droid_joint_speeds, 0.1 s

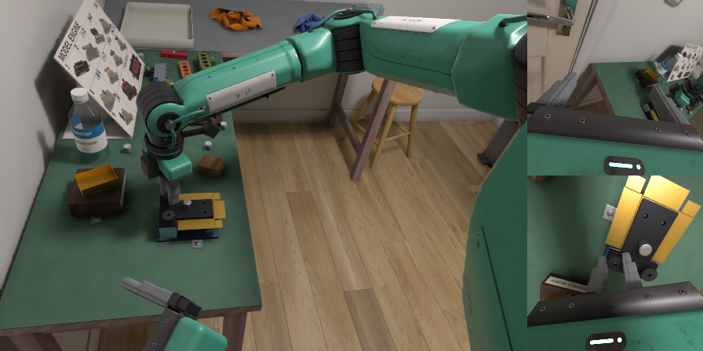R joints 57 54 -76 95 -111 78 168, 573 -347 789, 0 0 -100, -79 61 -1, 22. L joints 7 14 -44 139 -16 -75 -130, 470 27 984, 86 -31 -40, -17 -92 35, 110. Torso joints 655. Base. Camera 318 155 1379, 10 -72 -69, -97 -23 10

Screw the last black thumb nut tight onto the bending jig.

[0.02, -0.01, -0.02, -0.02, 0.02, -0.01, -0.30, 0.68, 0.00, 0.00, 0.00, -0.01, 0.00, 0.00, 0.00, 0.00, 0.000, 0.000, 0.000, 0.00]
